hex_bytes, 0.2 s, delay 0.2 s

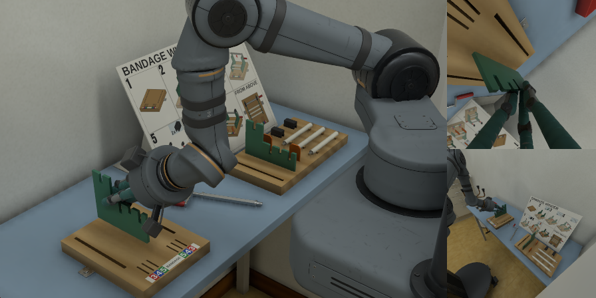R -208 658 971, -62 59 51, -63 0 -78, 11. Base. Camera 766, 0 49 87, 100 0 0

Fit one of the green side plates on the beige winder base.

80A895828800800800FFF800800800
